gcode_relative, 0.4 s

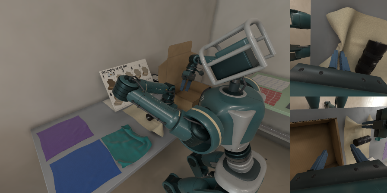R 355 -148 146, -4 42 -91, -7 90 42, 72. L 306 79 41, -2 0 -100, 100 0 -2, 8. Base. Camera -134 629 624, 65 -56 -52, -66 -75 -2

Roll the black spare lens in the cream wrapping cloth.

T2 G91 G1 X21.2 Y-0.6 Z29.7 A0.1 B4.7 C0.0 S7.1
